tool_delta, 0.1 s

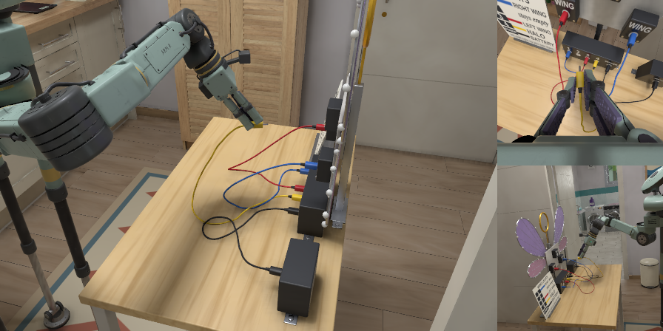R 8 439 864, 57 82 5, 8 1 -100, 13. Base. Camera 675, 0 55 83, 100 -1 0

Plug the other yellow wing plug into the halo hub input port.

R549507508486501518487 B500500500
